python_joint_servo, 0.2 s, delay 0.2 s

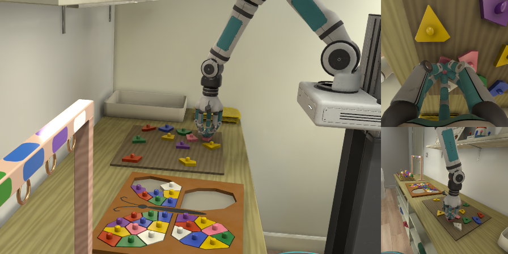R joints 20 36 119 0 24 37, 480 -150 801, 0 0 -100, 55 -83 0, 8, tips 0 -12 146, 12 -4 147, 7 10 146, -7 10 146, -11 -4 146. Torso joints 677. Base. Camera 493 1521 1313, 3 -96 -28, -100 -5 7
arm.servo_j([0.343, 0.634, 2.079, -0.005, 0.427, 0.646])
arm.gripper.move(0.008)
arm.move_thumb(0.000, -0.012, 0.146)
arm.move_index(0.012, -0.004, 0.147)
arm.move_middle(0.007, 0.010, 0.146)
arm.move_ring(-0.007, 0.010, 0.146)
arm.move_little(-0.011, -0.004, 0.146)
torso.move(0.677)
base.move(0.000, 0.000, 0.000)

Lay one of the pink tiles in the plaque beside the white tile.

arm.servo_j([0.205, 0.530, 2.098, -0.005, 0.513, 0.940])
arm.gripper.move(0.000)
arm.move_thumb(0.000, 0.000, 0.139)
arm.move_index(-0.006, 0.002, 0.135)
arm.move_middle(-0.003, -0.004, 0.135)
arm.move_ring(0.003, -0.005, 0.135)
arm.move_little(0.007, 0.002, 0.134)
